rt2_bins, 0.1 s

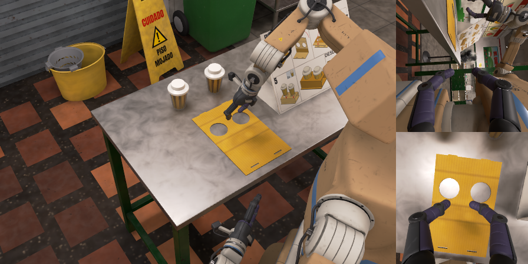R 450 -224 85, 31 -11 -94, -40 -92 -2, 37, tips 0 -31 145, 0 22 145. L 257 60 40, 0 -100 0, -2 0 100, 34, tips 0 28 146, 0 -23 147. Base. Camera 71 785 1126, 32 -61 -73, -89 -45 -1

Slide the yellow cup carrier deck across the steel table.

0 129 127 126 129 129 124 170 128 128 128 128 128 128 125 123 120 128 129 120 227 128 132 131 128 118 133 128 128 128
